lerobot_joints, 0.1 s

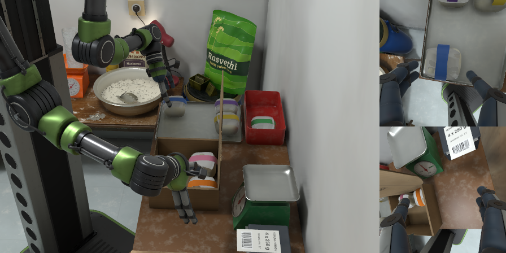R joints -6 19 66 63 -89 63, 582 -7 187, 17 44 -88, 40 -85 -35, 126, tips 0 -75 146, 12 74 147, -12 74 147. L joints 103 -23 102 29 -105 19, 122 434 92, 20 26 -94, 62 -78 -9, 92, tips 0 55 146, 12 -54 147, -12 -54 147. Torso joints 829. Base. Camera 1142 -751 1098, -49 63 -60, 79 61 0
{"right_j1.pos": -6.4, "right_j2.pos": 18.7, "right_j3.pos": 66.1, "right_j4.pos": 63.3, "right_j5.pos": -89.2, "right_j6.pos": 63.3, "right_grip.pos": 100, "right_thumb_x.pos": 0.0, "right_thumb_y.pos": -74.9, "right_thumb_z.pos": 145.6, "right_index_x.pos": 11.5, "right_index_y.pos": 73.7, "right_index_z.pos": 146.7, "right_middle_x.pos": -11.5, "right_middle_y.pos": 73.7, "right_middle_z.pos": 146.7, "left_j1.pos": 103.1, "left_j2.pos": -23.4, "left_j3.pos": 102.3, "left_j4.pos": 29.3, "left_j5.pos": -105.0, "left_j6.pos": 18.7, "left_grip.pos": 73, "left_thumb_x.pos": 0.0, "left_thumb_y.pos": 55.4, "left_thumb_z.pos": 145.5, "left_index_x.pos": 11.5, "left_index_y.pos": -54.2, "left_index_z.pos": 146.7, "left_middle_x.pos": -11.5, "left_middle_y.pos": -54.0, "left_middle_z.pos": 146.5, "t1.pos": 829.0, "forward.pos": 0.0, "left.pos": 0.0, "turn_left.pos": 0.0}

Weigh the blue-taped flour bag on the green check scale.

{"right_j1.pos": -6.4, "right_j2.pos": 18.7, "right_j3.pos": 66.1, "right_j4.pos": 63.3, "right_j5.pos": -89.2, "right_j6.pos": 63.3, "right_grip.pos": 100, "right_thumb_x.pos": 0.0, "right_thumb_y.pos": -74.8, "right_thumb_z.pos": 145.6, "right_index_x.pos": 11.5, "right_index_y.pos": 73.6, "right_index_z.pos": 146.8, "right_middle_x.pos": -11.5, "right_middle_y.pos": 73.6, "right_middle_z.pos": 146.8, "left_j1.pos": 102.1, "left_j2.pos": -22.5, "left_j3.pos": 100.1, "left_j4.pos": 29.3, "left_j5.pos": -103.7, "left_j6.pos": 18.5, "left_grip.pos": 77, "left_thumb_x.pos": 0.0, "left_thumb_y.pos": 59.4, "left_thumb_z.pos": 145.5, "left_index_x.pos": 11.5, "left_index_y.pos": -58.2, "left_index_z.pos": 146.7, "left_middle_x.pos": -11.5, "left_middle_y.pos": -58.0, "left_middle_z.pos": 146.5, "t1.pos": 829.0, "forward.pos": 0.0, "left.pos": 0.0, "turn_left.pos": 0.0}
